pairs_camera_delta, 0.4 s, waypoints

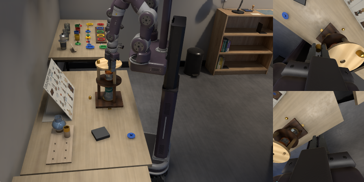R -195 -384 2029, -5 85 52, 24 -50 83, 13. L -160 -142 1691, -6 86 51, -63 -42 65, 21. Base. Camera 1103, 6 -85 -52

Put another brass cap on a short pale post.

R: position x=+0 y=+0 z=-1 | L: position x=+13 y=-59 z=+49 rotation rx=+0.4 ry=+0.2 rz=-0.2 grip=-9 | base forward=+0 left=+0 turn_left=-0.1
